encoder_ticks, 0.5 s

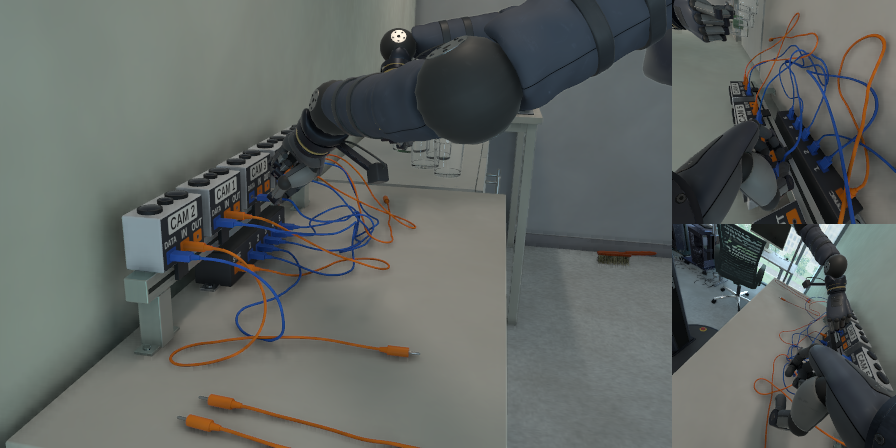R joints 56 54 -67 76 113 -77 -73, 496 -285 141, -18 3 -98, 4 100 2, 16, tips 18 25 107, 17 69 107, 7 44 74, -10 40 66, -21 39 59. L joints 57 25 -79 80 42 -35 -38, 648 28 109, 67 13 -73, -7 99 11, 0, tips 17 -37 106, 19 -53 108, 6 -45 62, -10 -42 56, -22 -42 50. Torso joints 815. Base. Camera 276 953 397, 26 -91 -31, -96 -28 1
2687,2663,1284,2917,3330,1174,1221,16,18,25,107,17,69,107,7,44,74,-10,40,66,-21,39,59,2692,2328,1152,2956,2528,1655,1618,0,17,-37,106,19,-53,108,6,-45,62,-10,-42,56,-22,-42,50,815,0,0,2048

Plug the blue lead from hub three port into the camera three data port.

2688,2662,1283,2916,3330,1174,1220,16,18,24,106,17,69,107,6,44,73,-10,41,65,-21,39,59,2700,2322,1149,2934,2558,1669,1599,0,18,-41,104,20,-49,105,6,-45,62,-11,-42,57,-22,-42,50,815,0,0,2048
